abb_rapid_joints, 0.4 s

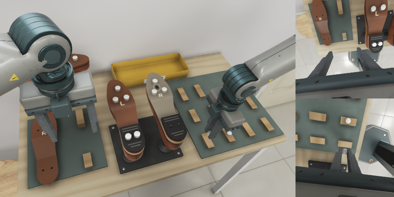R joints 119 18 -119 129 -78 59 0, 424 -51 81, 0 0 -100, -99 -17 0, 17. L joints 149 72 -119 132 -59 99 -112, 368 373 257, 0 -1 -100, 18 -98 1, 83. Torso joints 603. Base. Camera 77 268 736, 61 -14 -78, -14 -99 7
T_ROB_R: MoveAbsJ [119.4,18.0,-119.0,128.7,-77.7,58.7,0.2], vmax, fine, tool0;
T_ROB_R: g_MoveTo 16.9;
T_ROB_L: MoveAbsJ [148.7,71.9,-119.2,132.1,-59.3,98.9,-111.6], vmax, fine, tool0;
T_ROB_L: g_MoveTo 83.4;
Set_torso [603.5];
Set_base [0.0,0.0,0.0];

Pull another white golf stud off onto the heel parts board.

T_ROB_R: MoveAbsJ [115.3,17.5,-123.0,129.4,-85.4,56.2,3.5], vmax, fine, tool0;
T_ROB_R: g_MoveTo 0.0;
Set_base [0.1,0.0,0.0];
